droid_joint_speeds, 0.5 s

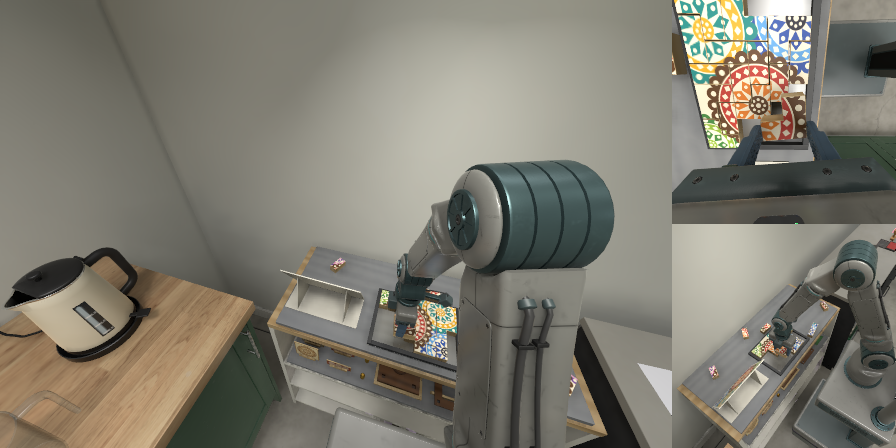R joints -24 22 -9 131 7 27 96, 413 102 904, 0 0 -100, -100 -6 0, 58. Torso joints 532. Base. Camera 6 174 1555, 75 22 -62, 28 -96 0

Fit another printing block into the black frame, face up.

[0.01, 0.06, 0.00, 0.06, 0.07, -0.11, 0.06, 0.56, 0.000, 0.000, 0.000, 0.000]
